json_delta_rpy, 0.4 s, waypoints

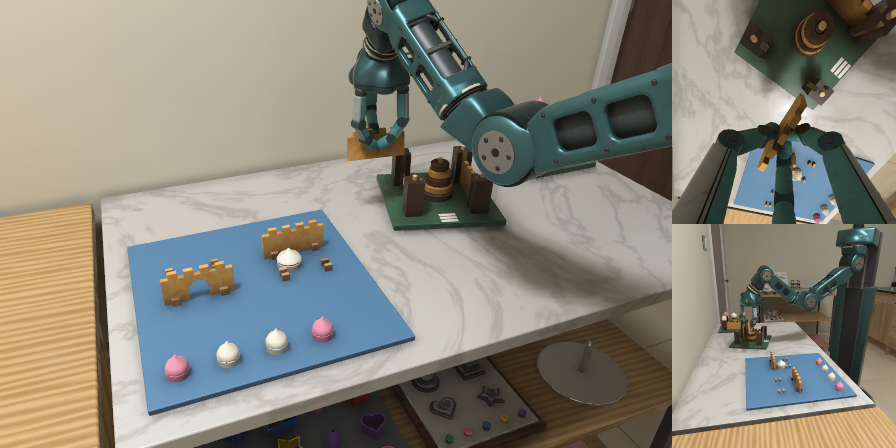R 572 -306 145, 0 0 -100, -58 82 1, 4, tips 0 -14 153, 7 4 151, -7 4 151. Base. Camera 283 528 514, 34 -78 -52, -92 -40 0

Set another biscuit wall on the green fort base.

{"arm": {"position": {"x": -63.7, "y": -135.0, "z": -13.2}, "rotation": {"roll": -0.5, "pitch": -0.1, "yaw": -5.8}, "grip": 0.00, "thumb": {"thumb_x": 0.0, "thumb_y": 11.2, "thumb_z": -5.1}, "index": {"index_x": -8.7, "index_y": -4.8, "index_z": -5.0}, "middle": {"middle_x": 7.7, "middle_y": -4.8, "middle_z": -4.4}}}
